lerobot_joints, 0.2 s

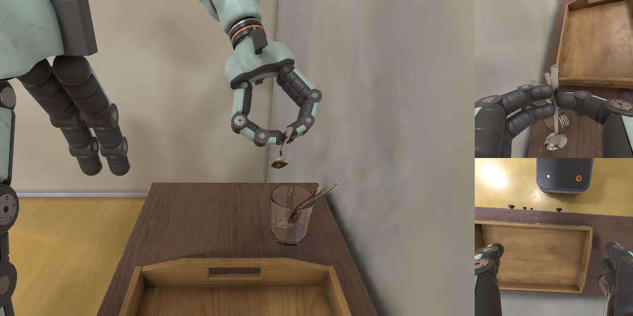R joints -20 29 6 103 -44 70 -69, 528 -65 266, 0 0 -100, 0 100 0, 152, tips 0 -92 177, 15 90 178, -15 90 178. L joints 25 44 27 83 -8 46 -19, 752 181 217, 32 -60 -73, -95 -21 -25, 1, tips 0 14 159, 15 -10 160, -15 -9 160. Torso joints 542. Camera 664 -271 423, 2 88 -47, 100 -1 1
{"right_j1.pos": -20.3, "right_j2.pos": 28.5, "right_j3.pos": 6.0, "right_j4.pos": 103.2, "right_j5.pos": -43.7, "right_j6.pos": 70.4, "right_j7.pos": -69.1, "right_grip.pos": 100, "right_thumb_x.pos": 0.0, "right_thumb_y.pos": -91.8, "right_thumb_z.pos": 176.7, "right_index_x.pos": 15.2, "right_index_y.pos": 90.1, "right_index_z.pos": 178.2, "right_middle_x.pos": -15.2, "right_middle_y.pos": 90.1, "right_middle_z.pos": 178.2, "left_j1.pos": 24.9, "left_j2.pos": 44.0, "left_j3.pos": 26.5, "left_j4.pos": 82.7, "left_j5.pos": -8.1, "left_j6.pos": 46.0, "left_j7.pos": -19.0, "left_grip.pos": 1, "left_thumb_x.pos": 0.0, "left_thumb_y.pos": 14.4, "left_thumb_z.pos": 158.8, "left_index_x.pos": 15.2, "left_index_y.pos": -9.7, "left_index_z.pos": 159.6, "left_middle_x.pos": -15.2, "left_middle_y.pos": -9.4, "left_middle_z.pos": 160.0, "t1.pos": 541.6}

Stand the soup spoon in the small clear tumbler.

{"right_j1.pos": -20.3, "right_j2.pos": 28.5, "right_j3.pos": 6.0, "right_j4.pos": 103.1, "right_j5.pos": -43.7, "right_j6.pos": 70.4, "right_j7.pos": -69.2, "right_grip.pos": 100, "right_thumb_x.pos": 0.0, "right_thumb_y.pos": -91.7, "right_thumb_z.pos": 176.7, "right_index_x.pos": 15.2, "right_index_y.pos": 90.1, "right_index_z.pos": 178.2, "right_middle_x.pos": -15.2, "right_middle_y.pos": 90.1, "right_middle_z.pos": 178.2, "left_j1.pos": 27.1, "left_j2.pos": 47.6, "left_j3.pos": 29.1, "left_j4.pos": 78.1, "left_j5.pos": -3.6, "left_j6.pos": 48.5, "left_j7.pos": -18.4, "left_grip.pos": 0, "left_thumb_x.pos": 0.0, "left_thumb_y.pos": 10.7, "left_thumb_z.pos": 156.7, "left_index_x.pos": 15.2, "left_index_y.pos": -7.6, "left_index_z.pos": 158.7, "left_middle_x.pos": -15.2, "left_middle_y.pos": -7.7, "left_middle_z.pos": 158.8, "t1.pos": 541.5}
